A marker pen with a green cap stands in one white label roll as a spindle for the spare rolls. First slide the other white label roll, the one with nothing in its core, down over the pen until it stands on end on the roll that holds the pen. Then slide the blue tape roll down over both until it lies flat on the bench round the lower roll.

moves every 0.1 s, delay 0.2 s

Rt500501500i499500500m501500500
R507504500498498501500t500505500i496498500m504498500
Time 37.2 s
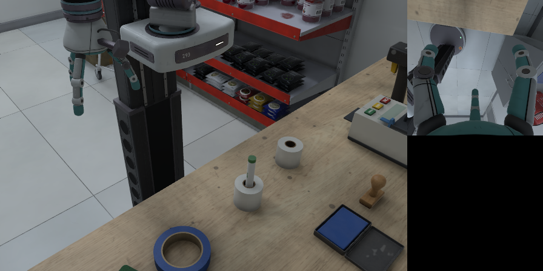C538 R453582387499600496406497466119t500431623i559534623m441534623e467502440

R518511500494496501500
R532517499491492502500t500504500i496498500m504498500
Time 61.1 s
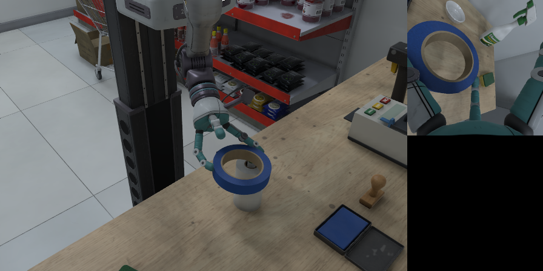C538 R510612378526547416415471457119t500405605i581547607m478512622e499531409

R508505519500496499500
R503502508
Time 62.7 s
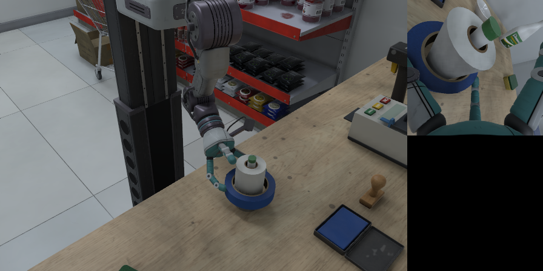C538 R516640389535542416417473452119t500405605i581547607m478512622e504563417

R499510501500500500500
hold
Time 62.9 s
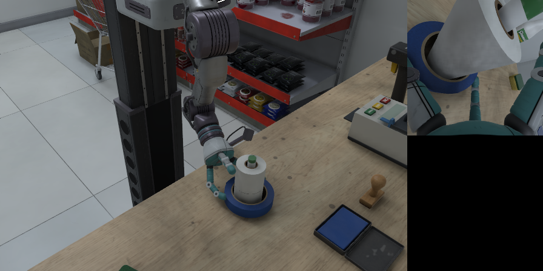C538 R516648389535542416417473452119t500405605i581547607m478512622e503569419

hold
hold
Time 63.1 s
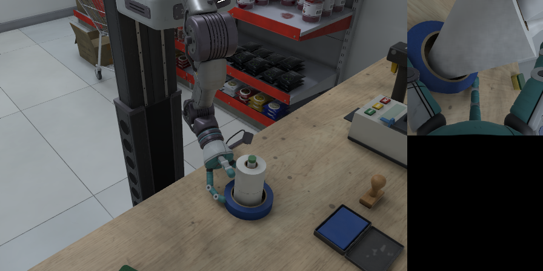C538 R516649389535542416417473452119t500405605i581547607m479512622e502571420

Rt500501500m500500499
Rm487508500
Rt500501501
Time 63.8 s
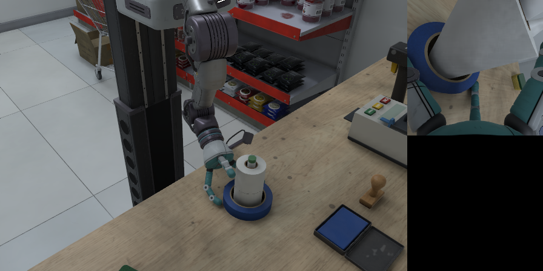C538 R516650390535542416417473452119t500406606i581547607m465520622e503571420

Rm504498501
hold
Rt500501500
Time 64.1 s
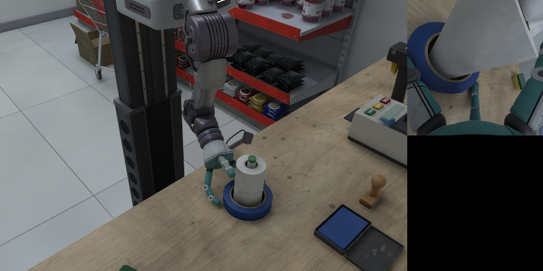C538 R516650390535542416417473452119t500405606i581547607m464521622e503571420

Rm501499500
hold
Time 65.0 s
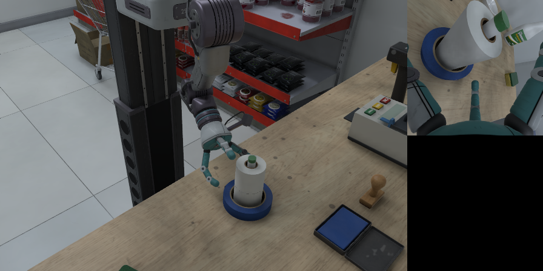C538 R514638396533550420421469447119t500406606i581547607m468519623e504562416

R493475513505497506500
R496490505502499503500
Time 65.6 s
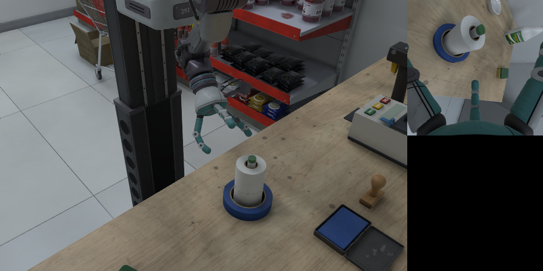C538 R510624403530562427427465441119t500406606i581547607m468519623e506544412

hold
hold
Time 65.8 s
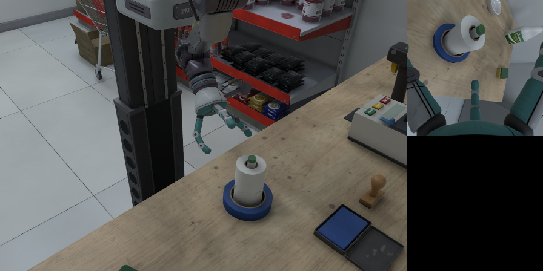C538 R510625403530562427427465441119t500406606i581547607m468519623e506544412

hold
hold
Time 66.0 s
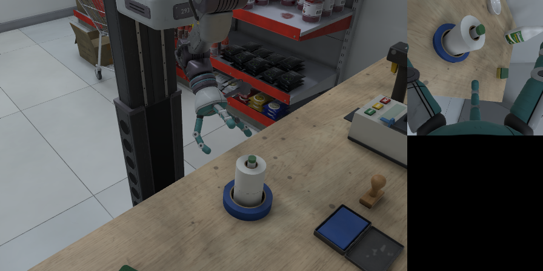C538 R510625403530562427427465441119t500406606i581547607m468519623e506544412

hold
hold
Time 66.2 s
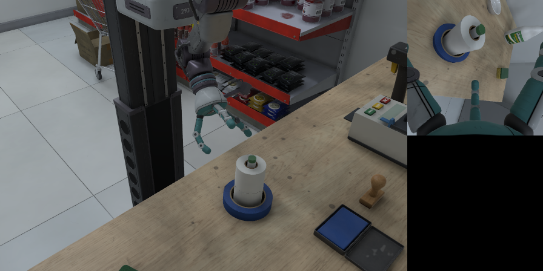C538 R510625403530562427427465441119t500406606i581547607m468519623e506544412

done
